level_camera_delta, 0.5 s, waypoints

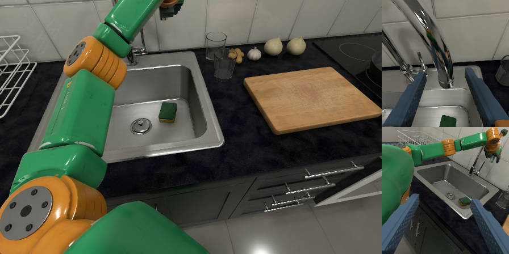R 163 140 8, -72 30 63, 61 -16 78, 80. L -80 201 583, -17 56 81, 98 1 21, 60. Camera 1339, 0 78 62, 100 0 0

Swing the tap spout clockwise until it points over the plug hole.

R500500499500500500500 L498499513501500500460
